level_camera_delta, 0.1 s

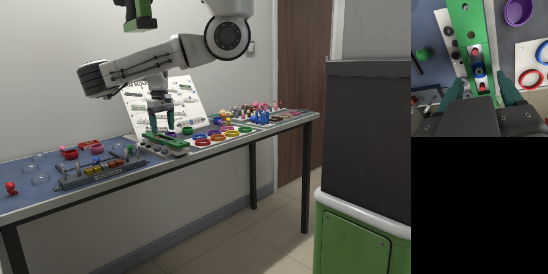R -191 279 1141, 0 100 0, 77 0 63, 68. Base. Camera 1171, -2 27 96, 100 7 0

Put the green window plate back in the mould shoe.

R500503499500500500500 B500500500
